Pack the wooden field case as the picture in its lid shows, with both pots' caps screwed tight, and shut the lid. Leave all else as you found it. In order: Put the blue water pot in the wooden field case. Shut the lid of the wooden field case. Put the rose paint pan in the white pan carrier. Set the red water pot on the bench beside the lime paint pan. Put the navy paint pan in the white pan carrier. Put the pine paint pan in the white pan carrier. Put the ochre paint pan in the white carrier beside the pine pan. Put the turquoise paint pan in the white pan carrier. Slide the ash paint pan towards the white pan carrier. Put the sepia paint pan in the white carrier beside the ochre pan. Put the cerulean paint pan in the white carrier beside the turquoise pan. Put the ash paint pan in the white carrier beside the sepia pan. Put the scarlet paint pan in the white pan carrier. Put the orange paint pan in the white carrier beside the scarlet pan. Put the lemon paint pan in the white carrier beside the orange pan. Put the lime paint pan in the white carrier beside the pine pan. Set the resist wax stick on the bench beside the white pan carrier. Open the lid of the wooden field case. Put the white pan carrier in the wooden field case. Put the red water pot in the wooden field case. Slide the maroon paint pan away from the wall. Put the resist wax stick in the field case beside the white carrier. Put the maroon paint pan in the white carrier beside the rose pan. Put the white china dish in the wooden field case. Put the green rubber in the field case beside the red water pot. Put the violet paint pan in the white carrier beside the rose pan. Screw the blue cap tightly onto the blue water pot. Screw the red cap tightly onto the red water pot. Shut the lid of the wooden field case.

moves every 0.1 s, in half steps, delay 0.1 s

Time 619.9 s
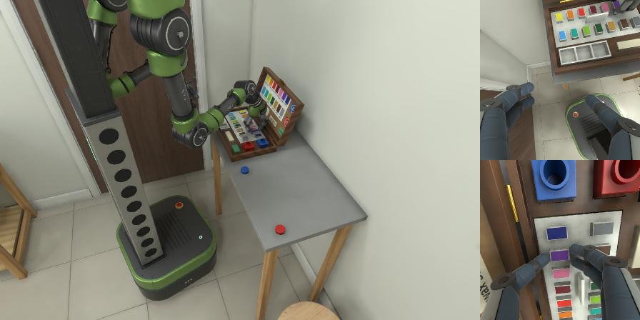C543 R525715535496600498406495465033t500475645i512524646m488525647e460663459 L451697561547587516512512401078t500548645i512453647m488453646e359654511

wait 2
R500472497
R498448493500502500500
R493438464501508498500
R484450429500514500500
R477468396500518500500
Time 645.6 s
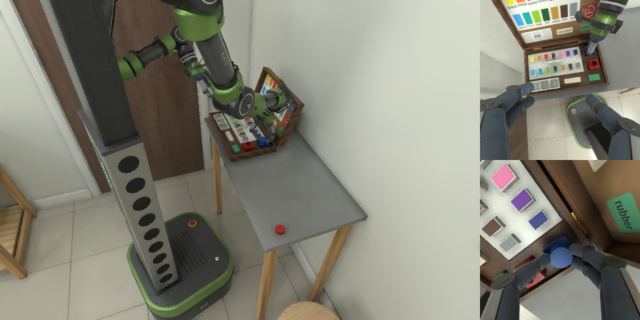C543 R532710511503600498593496463027t500478644i512522646m488522646e498621443 L474660529547587517513512402078t500548645i512453647m488453646e383618478

R500500500501626498500
R500500500501626498500
R501500498501626498500
R501500498502628497500
R501498498502604497500
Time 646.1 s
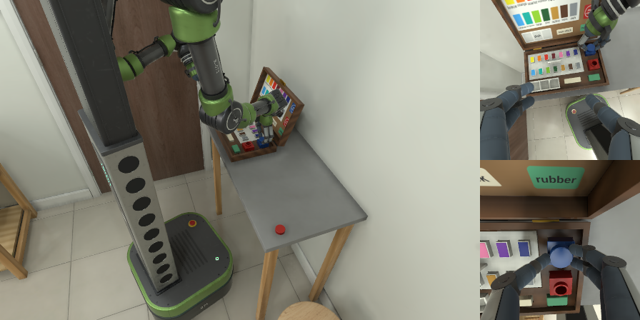C543 R532710511500600495525495403027t500478644i512522646m488522646e488625431 L474660529547587517513512402078t500548645i512453647m488453646e383618478

R500498500502564497500
R500498500502528497500
hold
hold
hold
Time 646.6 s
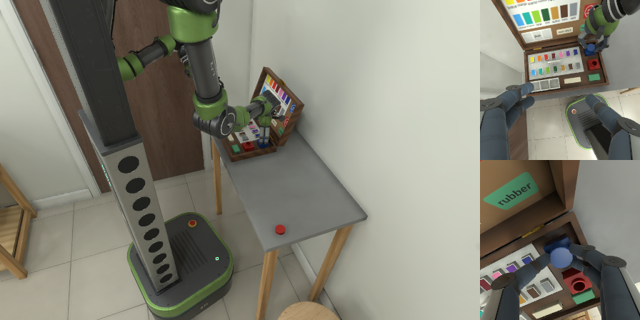C543 R532710511500600496497496400027t500478644i512522646m488522646e486626428 L474660529547587517513512402078t500548645i512453647m488453646e383618478

R501500498500524500500
R501500498500546500500
R501498498500544500500
R500498500501526498500
hold
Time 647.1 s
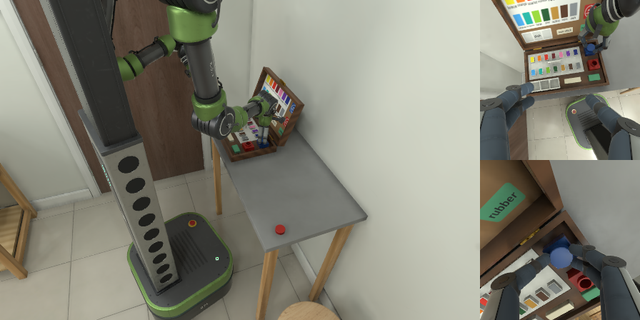C543 R533710511499600496476496403027t500478644i512522646m488522646e485626428 L474660529547587517513512402078t500548645i512453647m488453646e383618478

hold
hold
hold
Rt500507498i500493498m500493498
Rt500499500i500499500m500499500
Rt500499500i500501500m500501500
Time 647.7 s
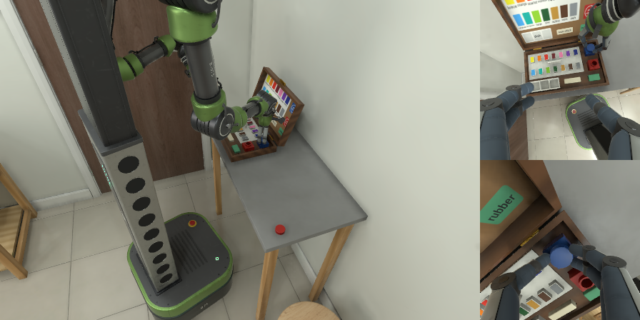C543 R533710511499600497475496403028t500477644i512522646m488523646e485626427 L474660529547587517513512402078t500548645i512453647m488453646e383618478

Rt500498500i500503500m500502500
Rt500497500i500504500m500503500
Rt500494500i500506500m500505500
Rt500495501i500505500m500505500
Rt500496501
